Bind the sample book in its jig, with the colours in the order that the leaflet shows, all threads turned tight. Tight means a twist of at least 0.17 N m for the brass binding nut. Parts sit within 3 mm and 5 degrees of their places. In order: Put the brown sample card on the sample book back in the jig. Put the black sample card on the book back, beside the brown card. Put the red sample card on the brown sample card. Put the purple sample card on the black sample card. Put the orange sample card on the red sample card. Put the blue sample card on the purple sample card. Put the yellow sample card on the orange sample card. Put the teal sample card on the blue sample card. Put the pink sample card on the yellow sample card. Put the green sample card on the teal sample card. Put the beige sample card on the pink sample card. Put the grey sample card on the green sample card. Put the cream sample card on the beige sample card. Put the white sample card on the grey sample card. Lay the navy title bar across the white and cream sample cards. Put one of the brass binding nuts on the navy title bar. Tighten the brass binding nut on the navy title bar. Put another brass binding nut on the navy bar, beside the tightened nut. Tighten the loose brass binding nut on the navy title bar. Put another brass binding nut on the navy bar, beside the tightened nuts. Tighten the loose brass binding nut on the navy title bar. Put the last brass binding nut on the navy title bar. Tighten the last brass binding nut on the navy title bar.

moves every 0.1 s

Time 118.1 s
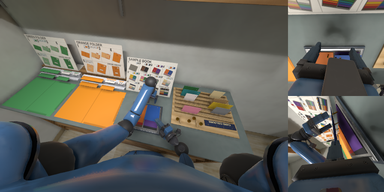C554 R523666315448520583494596473001e559639188 L513671360502600508591502459094e474639291

R500509500
R500508500
R500505500
hold
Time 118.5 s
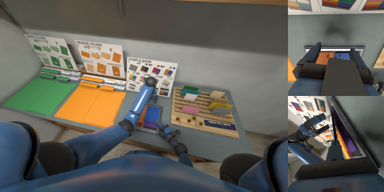C554 R522669315448520583494596473001e559639189 L513671360502600508591502459094e474639291

hold
hold
R500500500500500500521
hold
hold
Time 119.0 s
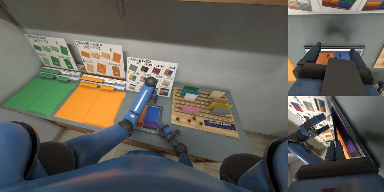C554 R522669315448520583494596473014e559639189 L513671360502600508591502459094e474639291

hold
hold
hold
R499502498498499496500
R498506494496497489500
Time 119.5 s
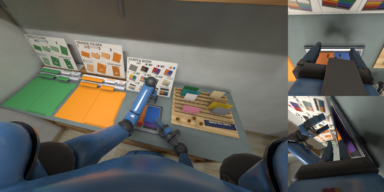C554 R522670315448522582496596472022e559639188 L513671360502600508591502459094e474639291

R498509492495496485500
R498510491494496484500
R500507488495498486500
R501502481498499491500
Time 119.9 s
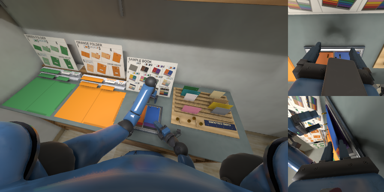C554 R522673311451540577519592465022e565638187 L513671360502600508591502459094e474639291

R506495484499500493500
R515487498498501490500
R523482516498503486500
R528480530499505485500
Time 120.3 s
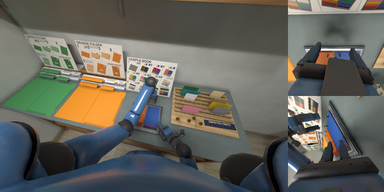C554 R528669310459549577533587462022e563637186 L513671360502600508591502459094e474639291

R532480537500507486500
R534482538500508488500
R535483538500509489500
R537484537499509489500
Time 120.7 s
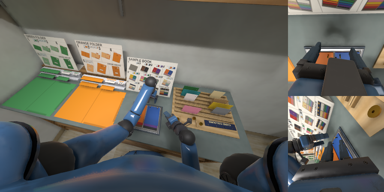C554 R541661324476555580543580458022e555646201 L513671360502600508591502459094e474639290

R538486535498510489500
R540488534498511490500
R542490532497512491500
R543492530495512491500
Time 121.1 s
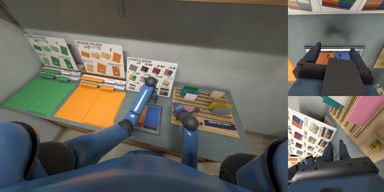C554 R561655341501560580548570447022e553653222 L513671360502600508591502459094e474639291

R545493527493513492500
R548495524492514493500
R549497521491515493500
R550498517489516493500
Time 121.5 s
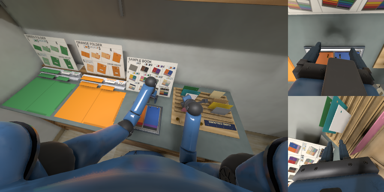C554 R580653351521567572543559432022e556655244 L513671360502600508591502459094e474639291

R552498511487517494500
R553499506486519496500
R553499501485520497500
R553499495483521497500
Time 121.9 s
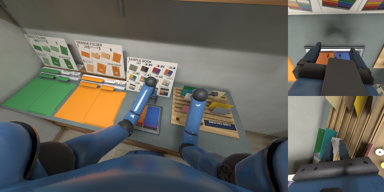C554 R606652355545578544522538410022e562651265 L513671360502600508591502459094e474639291

R551499490482521498500
R548499485483521498500
R544499483484520499500
R537500482485518500500
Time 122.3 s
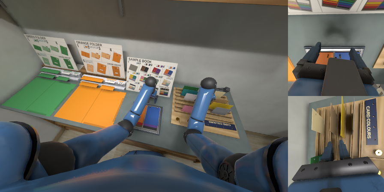C554 R628651349555583507492514401022e571644281 L513671360502600508591502459094e474639290

R527500484488514500500
R518500489492509500500
R510499494495505500500
hold
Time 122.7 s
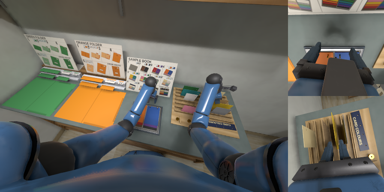C554 R637651344554583487476500403022e576639286 L513671360502600508591502459094e474639291

hold
hold
hold
R500510500
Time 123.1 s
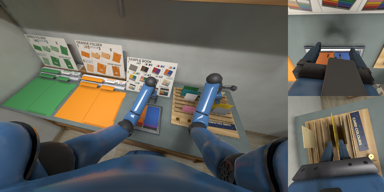C554 R637651344554583487476500403022e576639287 L513671360502600508591502459094e474639291

R501519499
R501522499
R500520499
R499512499
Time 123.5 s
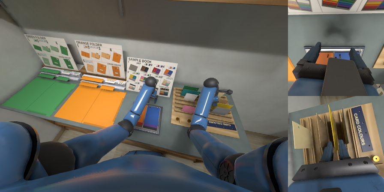C554 R637661343554583486476500403022e575641284 L513671360502600508591502459094e474639291

R500503500
hold
R500500500500500500478
hold
hold
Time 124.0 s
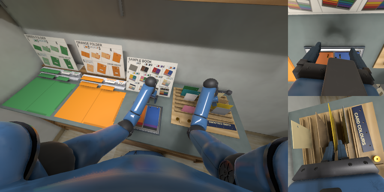C554 R637661343554583487476500403008e575641283 L513671360502600508591502459094e474639291

hold
hold
hold
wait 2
R500486500
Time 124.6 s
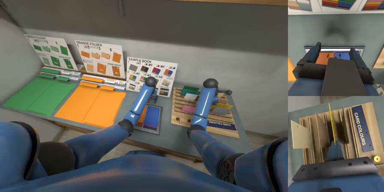C554 R637661343554583486476500403001e575641283 L513671360502600508591502459094e474639291

R498473499501499499500
R488467492506493496500
R478465486512488493500
R471466485514486493500
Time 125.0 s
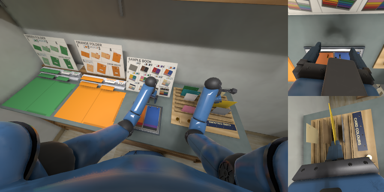C554 R631646339560580504489513402001e571644279 L513671360502600508591502459094e474639290

R468471488515485494500
R468478493516484496500
R468483499515484497500
R467487503515485498500
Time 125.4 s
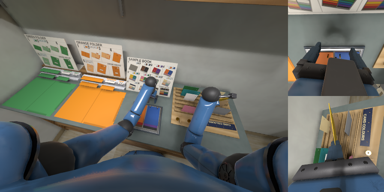C554 R616636338560571537514536408001e564651265 L513671360502600508591502459094e474639291

R467491505515484499500
R466495508515483500500
R465499509515484502500
R463503508515484504500
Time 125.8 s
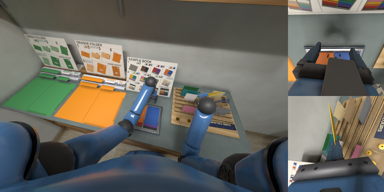C554 R601635341547560565534556424001e558654249 L513671360502600508591502459094e474639291

R461506507515483504500
R459510504514483506500
R457512499513483507500
R455514492513484509500
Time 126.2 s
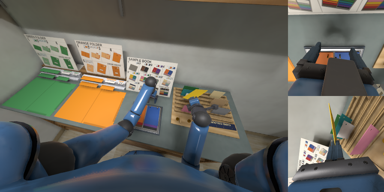C554 R582639342522547585544573448001e552654229 L513671360502600508591502459094e474639291

R453515486513485510500
R453514480512486511500
R454513474510488512500
R457511469509490513500
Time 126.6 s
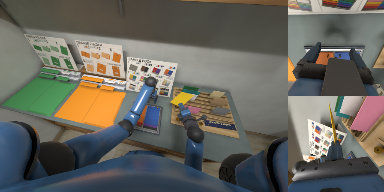C554 R561645332498533594538587470001e547648204 L513671360502600508591502459094e474639291

R458509467507490513500
R459508465505490514500
R459507465503490515500
R457508468500489515500
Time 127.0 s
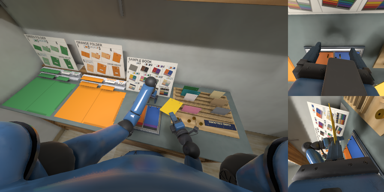C554 R543648317478524594522596480001e550635183 L513671360502600508591502459094e474639291

R455510473498487516500
R452513484496485516500
R450516494495484515500
R449516505494484514500
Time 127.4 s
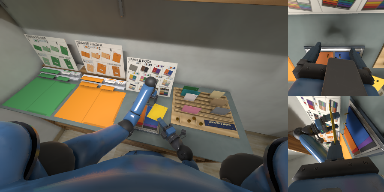C554 R525653311455522587505597478001e566633182 L513671360502600508591502459094e474639291

R450516513494486512500
R451514520494487510500
R454512524495489508500
R465512522496492505500
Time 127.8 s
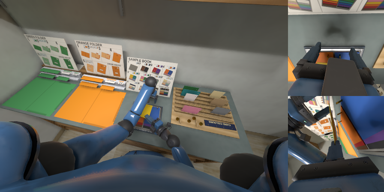C554 R502659320436519574494595470001e570645200 L513671360502600508591502459094e474639291

R477513517497494503500
R486510512498496502500
R491506507499497502500
R496503503
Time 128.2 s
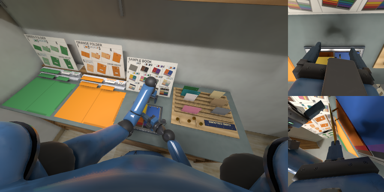C554 R497663325431519570492594467001e567649210 L513671360502600508591502459094e474639291

R499501501
hold
hold
R499501501
R498503502
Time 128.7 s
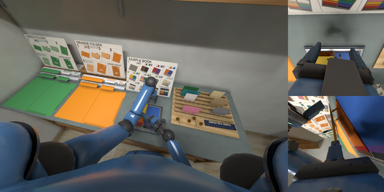C554 R496663325431519570492594467001e567649210 L513671360502600508591502459094e474639291

R498505502
R499507501
R500509500
R501508500
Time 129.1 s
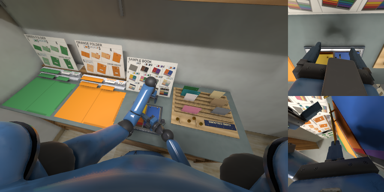C554 R496666326431519570492594467001e567650211 L513671360502600508591502459094e474639291

R501505500499501499500
hold
R500500499500500500500
hold
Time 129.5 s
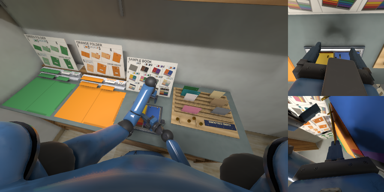C554 R496668326431520570493594466001e567650211 L513671360502600508591502459094e474639291

hold
R500500500500500500521
hold
hold
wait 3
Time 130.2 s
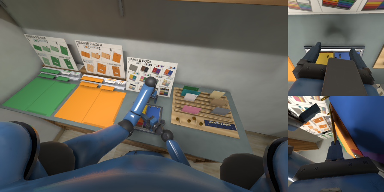C554 R496668326431519570493594467001e567650211 L513671360502600508591502459094e474639291

hold
hold
hold
hold
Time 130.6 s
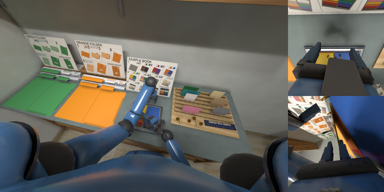C554 R496668326431519570493594467022e567650211 L513671360502600508591502459094e474639291

R500500499500500499500
R498503496501498493500
R497507493501496486500
R498510492501496483500
